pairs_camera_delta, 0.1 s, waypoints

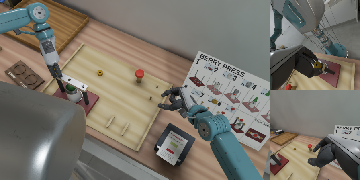R 99 36 843, -74 12 66, 31 -81 50, 15, tips 15 25 125, 15 68 126, 7 44 74. L -313 -76 935, -6 51 86, -45 -78 43, 26, tips 15 -25 125, 21 -66 125, 4 -66 125. Camera 960, 5 -51 -86

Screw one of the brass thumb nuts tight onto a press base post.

R: position x=+0 y=+0 z=+0 rotation rx=+0.0 ry=+0.3 rz=+0.6 grip=+1 thumb thumb_x=+0 thumb_y=+0 thumb_z=+0 index index_x=+0 index_y=+0 index_z=+0 middle middle_x=-1 middle_y=+0 middle_z=+0 | L: position x=+0 y=+0 z=+0 rotation rx=+1.7 ry=-20.2 rz=-34.2 grip=+9 thumb thumb_x=+0 thumb_y=+3 thumb_z=+0 index index_x=+0 index_y=-5 index_z=+0 middle middle_x=+0 middle_y=-5 middle_z=+0
